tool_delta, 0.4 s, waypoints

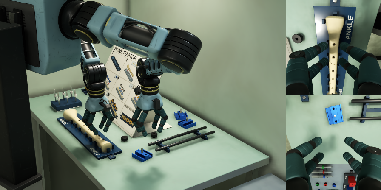R 20 655 1323, 0 100 0, 85 0 52, 43, tips 19 -29 131, 19 30 132, -19 29 131, -19 -29 131. L -169 719 1457, 1 100 0, -84 1 -54, 22, tips 18 20 131, 19 -18 130, -19 -18 130, -19 18 130. Base. Camera 795, 0 37 93, 100 0 0

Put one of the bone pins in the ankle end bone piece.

R500500500500500500500i500500500m500500500r500500500 L444489458500500457502t500501500i500498500m500498500r500502500 B500500500
